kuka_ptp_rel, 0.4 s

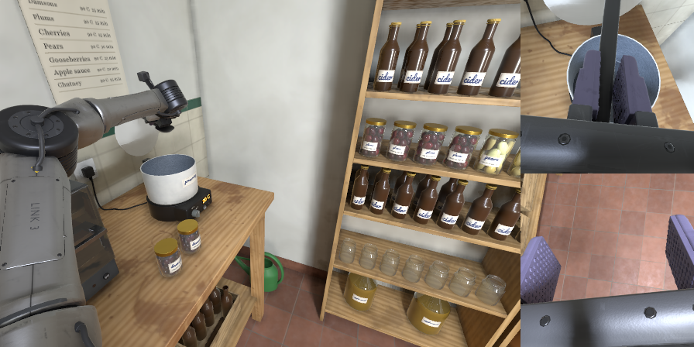R joints 57 32 -37 128 -111 81 13, 466 -65 241, 40 70 -59, 88 -48 3, 94. L joints 24 124 -43 64 -116 71 78, 140 945 410, -33 81 -47, 93 38 0, 15. Torso joints 427. Base. Head 70 27. Camera 192 86 607, 31 84 -45, 94 -35 0

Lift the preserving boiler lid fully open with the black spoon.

L: PTP_REL {A1 -0.14, A2 -0.32, A3 -0.21, A4 -1.23, A5 0.04, A6 -0.48, A7 -0.85}
L: GRIP(0.0)
